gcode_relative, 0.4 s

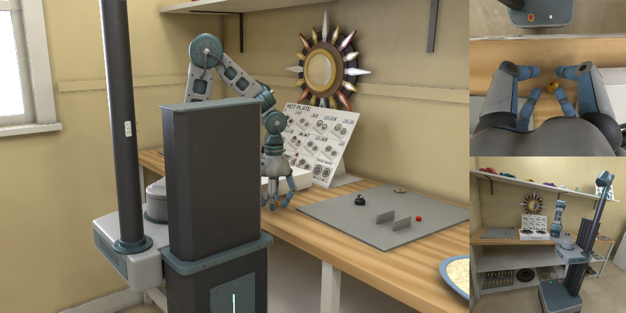R 48 -349 28, 0 0 -100, 69 -72 0, 46, tips 0 -32 157, 32 0 158, 0 32 158, -32 0 158. Base. Camera -911 479 505, 79 -56 -25, -58 -81 -2

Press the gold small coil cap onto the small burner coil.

G91 G1 X-4.6 Y3.9 Z1.6 A0.0 B0.0 C0.0 S45.5
